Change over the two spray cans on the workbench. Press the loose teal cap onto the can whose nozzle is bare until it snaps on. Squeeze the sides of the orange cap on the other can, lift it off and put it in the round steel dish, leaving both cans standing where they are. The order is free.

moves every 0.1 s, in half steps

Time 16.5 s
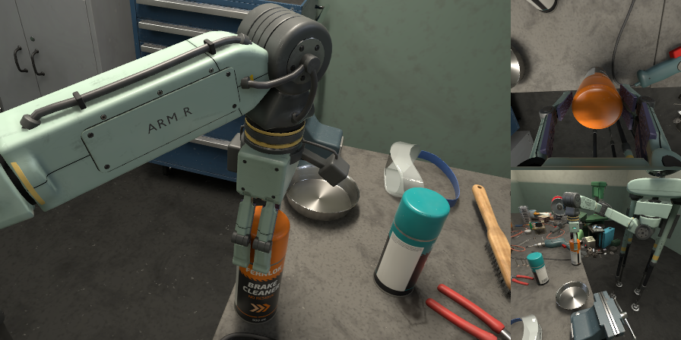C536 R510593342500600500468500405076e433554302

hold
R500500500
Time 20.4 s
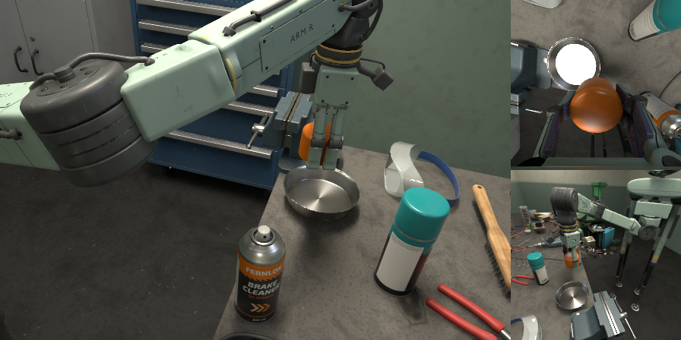C536 R535588390499600500499500400064e468549334

R537554571502482499500e539528551
R529560557501484497500e530528538
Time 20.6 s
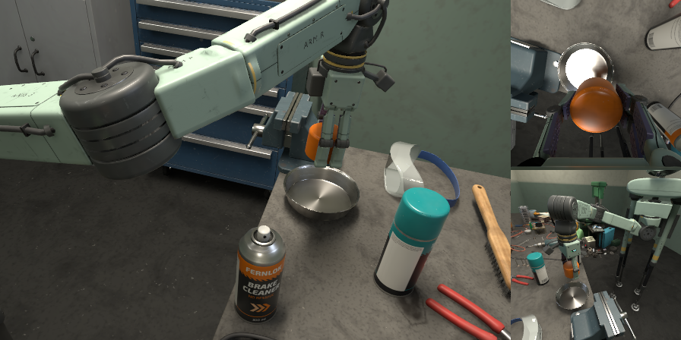C536 R539593398499600500506500400064e473552340

R520562537501488497500
R512556523501490497500
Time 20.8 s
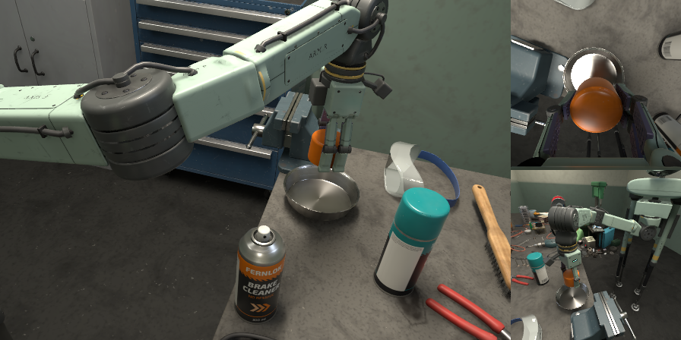C536 R541599402500600500511500401064e475555343

R506548511500492500500
R503536505500494500500
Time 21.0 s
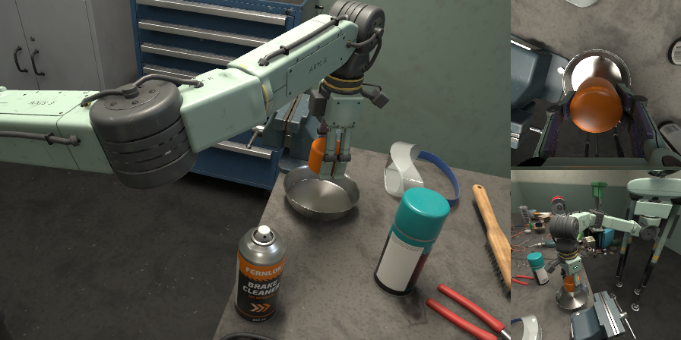C536 R542604404500600500514500401064e476558344

R501520502
hold
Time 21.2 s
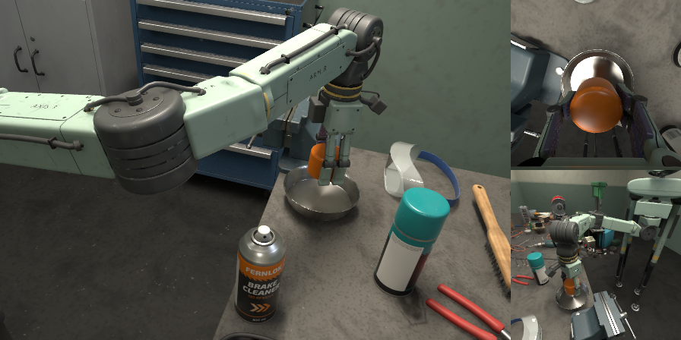C536 R542607404500600500515500401064e476559344

hold
R499522498
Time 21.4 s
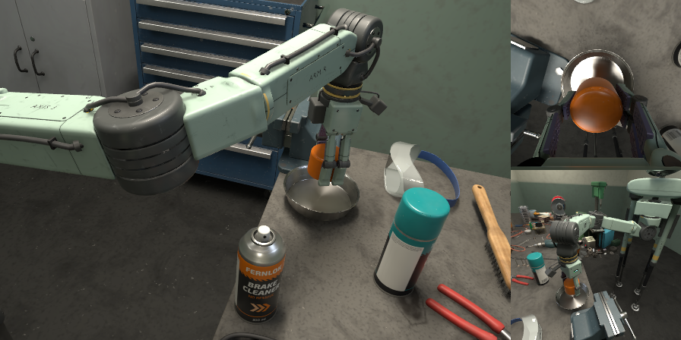C536 R542607404500600500515500401064e476559344

R499544498e501516493
R497554499e500520491
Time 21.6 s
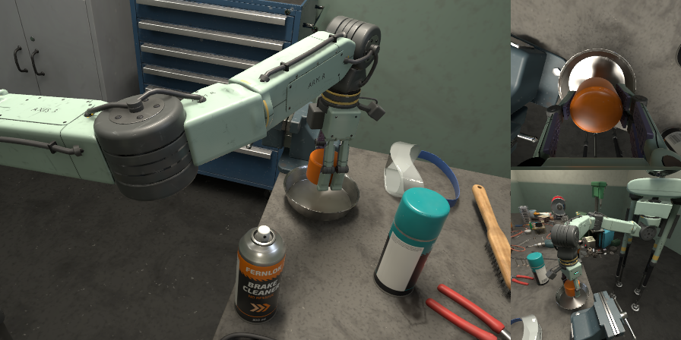C536 R542611404500600500515500401064e476561343

R498548501e502520495
R500540500e502522495
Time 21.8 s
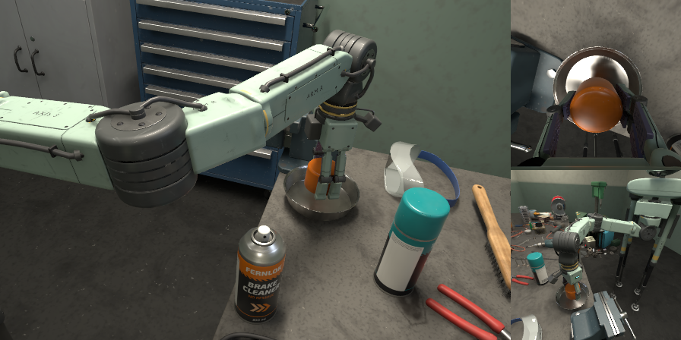C536 R542616404500600500515500401064e476563342

R501534497e499514494
R499526498e500512496
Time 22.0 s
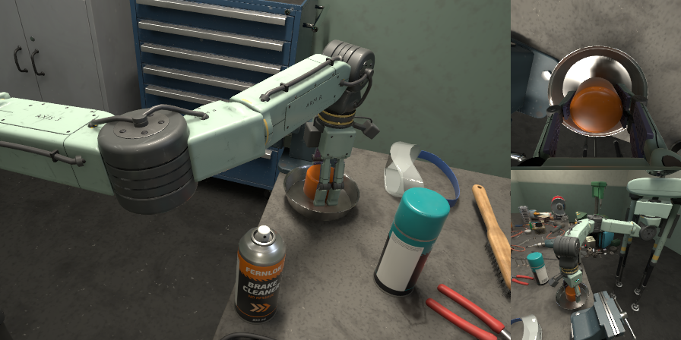C536 R542620404500600500515500401064e477565342

R500518500
hold
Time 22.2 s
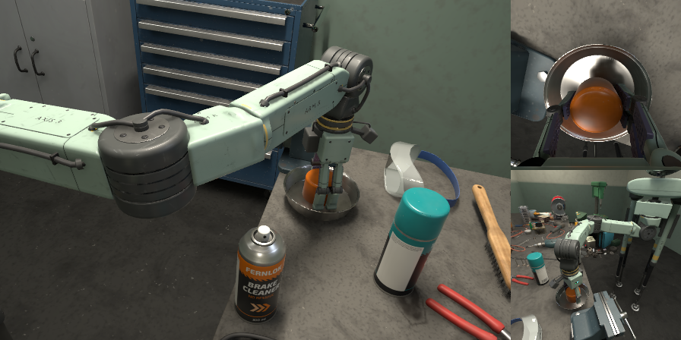C536 R542622404500600500515500401064e477566341

R500504500
hold
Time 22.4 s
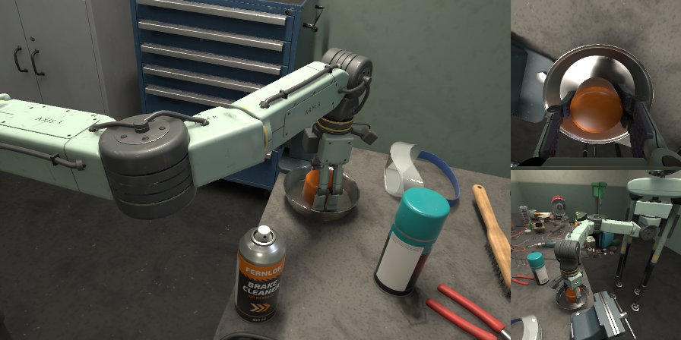C536 R542622404500600500515500401064e477566341

hold
R500502500500500500516
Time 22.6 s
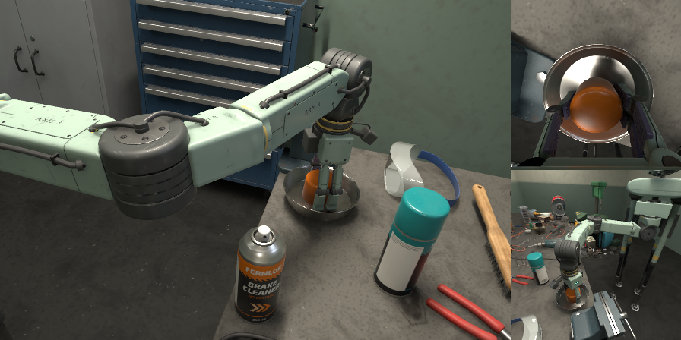C536 R542622404500600500515500401064e477566341

hold
hold
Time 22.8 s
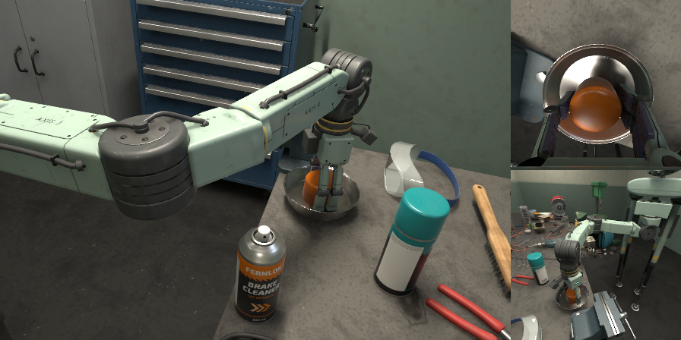C536 R542623404500600500515500401073e477567341

R500500500
hold
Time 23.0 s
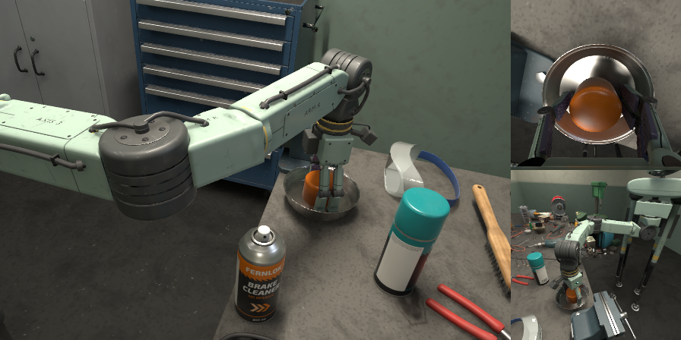C536 R542622404500600500515500401080e477567341

hold
R500484500
R500454500
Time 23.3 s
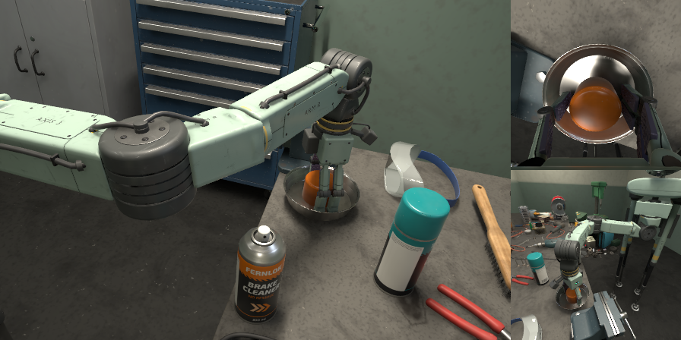C536 R542622404500600500515500401080e477566341

R500424500502500495500e493460499
R497406499502500487500e484450488
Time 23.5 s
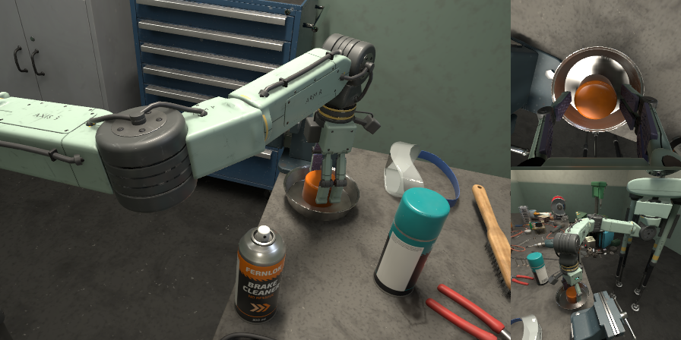C536 R542614404501600500515500401080e476563341

R487400498504500477503e471448468
R470402496506498469500e457452446
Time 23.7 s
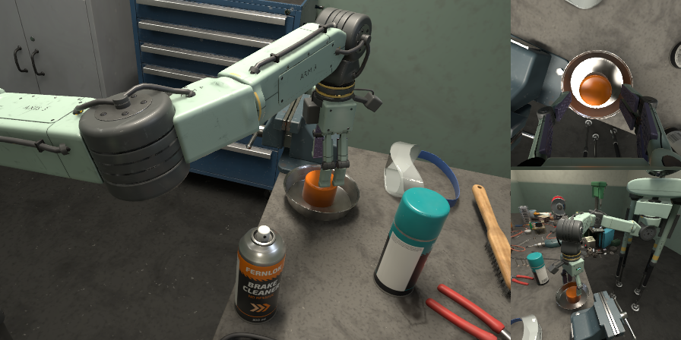C536 R541604403509600501515500401081e473557339

R454416491506500465511e445458432
R440428490506500465500e436462428
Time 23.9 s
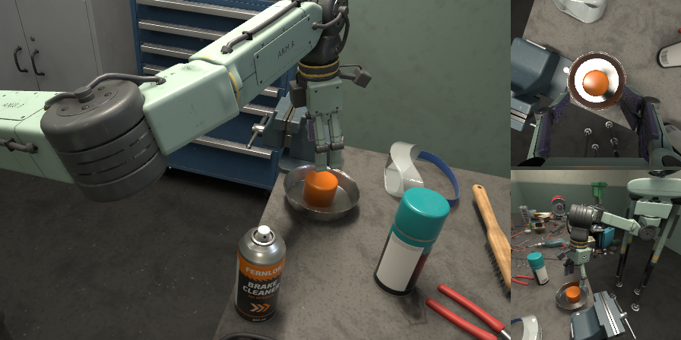C536 R537595403521598503515500401086e468553332

R435442490505500468511
R440454490505500472500
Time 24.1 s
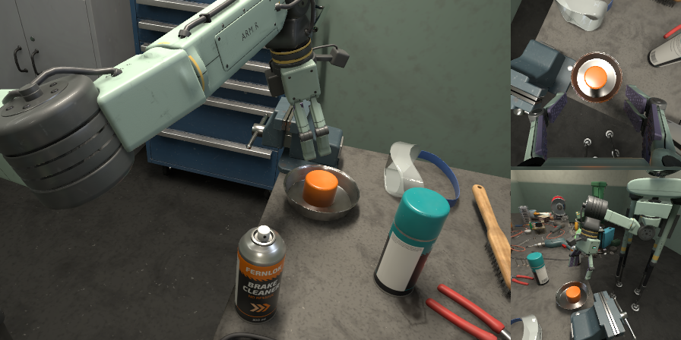C536 R530588402533594505515500401095e461549325

R451464493504500477505
R460472494504500482500
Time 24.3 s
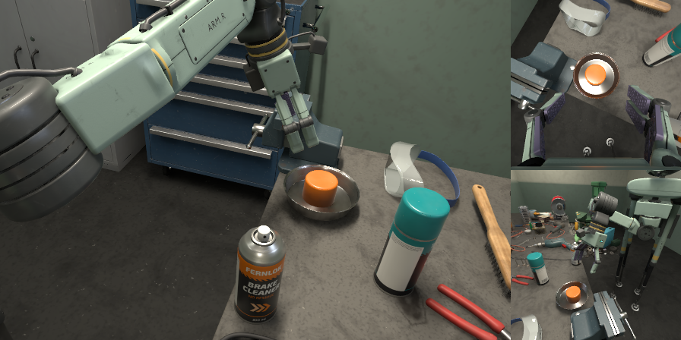C536 R524584401542591506515500401100e456548320

R476482497503500489500
R487494498
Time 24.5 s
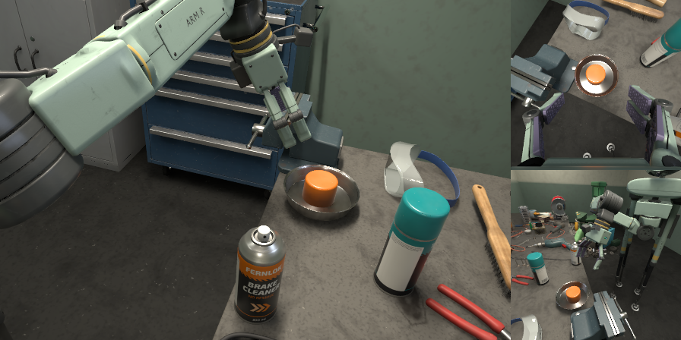C536 R521582400546588507515500401100e453548317

R497500499
hold
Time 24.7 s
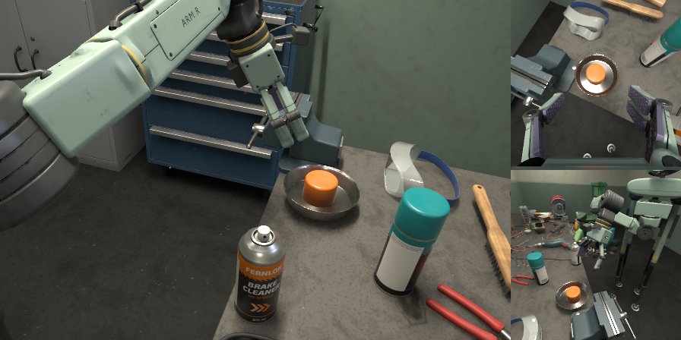C536 R521582400547588507515500401100e453548317

hold
hold
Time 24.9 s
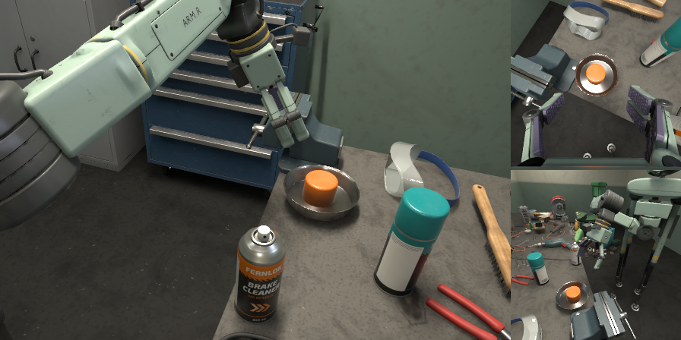C536 R521582400546588507515500401100e453548317

hold
hold
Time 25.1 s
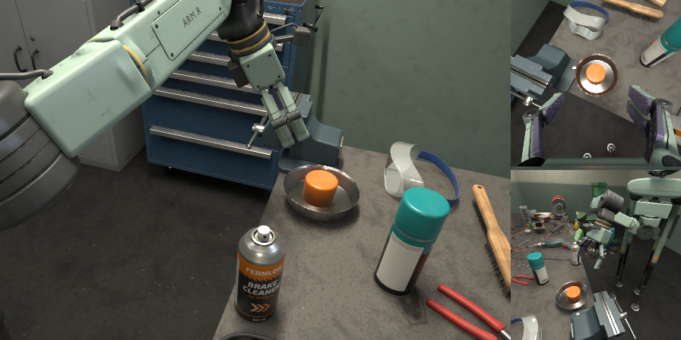C536 R521582400546588507515500401100e453548317

hold
hold
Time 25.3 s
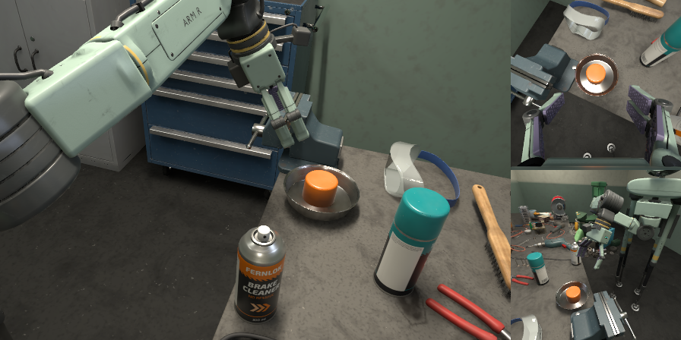C536 R521582400546588507515500401100e453548317

hold
hold
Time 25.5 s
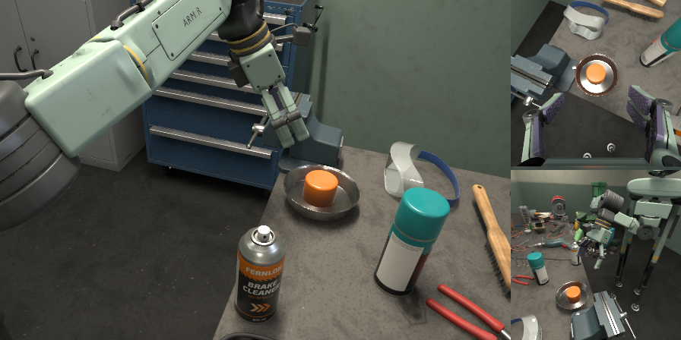C536 R521582400546588507515500401100e453548317

done
